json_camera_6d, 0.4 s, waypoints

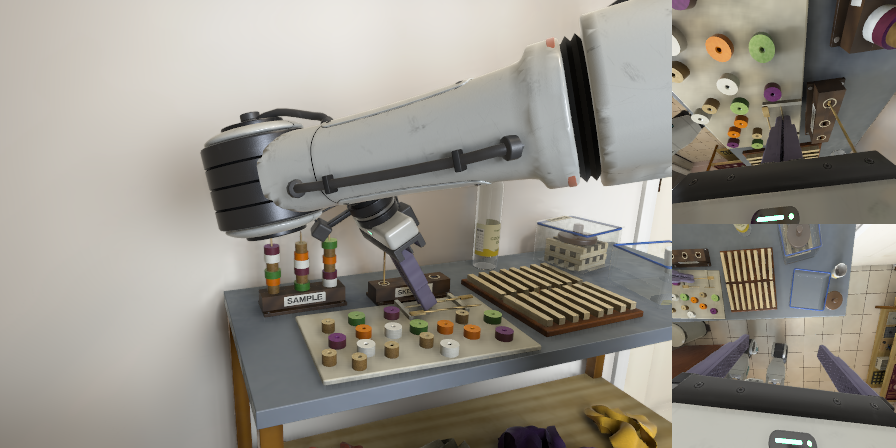R 521 -131 639, 1 96 26, 99 -4 13, 128. L 142 119 768, 48 79 38, -33 -24 91, 2. Base. Camera 343, -1 -96 -26
{"right": {"position": [0.521, -0.131, 0.639], "rotation": [-0.136, -0.260, 0.956, 0.991, -0.042, 0.129], "gripper": 0.128}, "left": {"position": [0.142, 0.119, 0.768], "rotation": [-0.816, 0.561, -0.142, -0.326, -0.242, 0.914], "gripper": 0.002}, "base": [0.000, 0.000, 0.000]}

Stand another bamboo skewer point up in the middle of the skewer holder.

{"right": {"position": [0.521, -0.131, 0.639], "rotation": [-0.136, -0.260, 0.956, 0.991, -0.042, 0.129], "gripper": 0.128}, "left": {"position": [0.142, 0.091, 0.764], "rotation": [-0.870, 0.482, -0.103, -0.249, -0.249, 0.936], "gripper": 0.000}, "base": [0.000, 0.000, 0.000]}
